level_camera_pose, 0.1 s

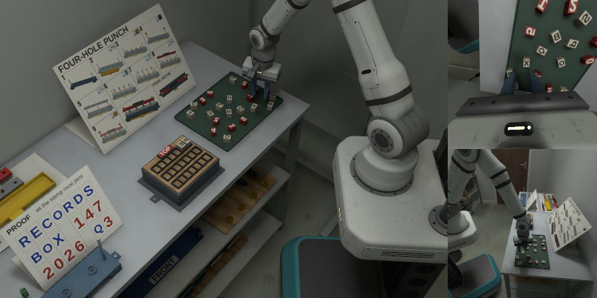R 124 1115 1214, 0 100 0, -94 0 35, 30. Base. Camera 1948, 1 75 66, 100 -1 0
R531779554500600500406500535030 B500500500

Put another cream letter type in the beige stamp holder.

R540782562500600500405500530030
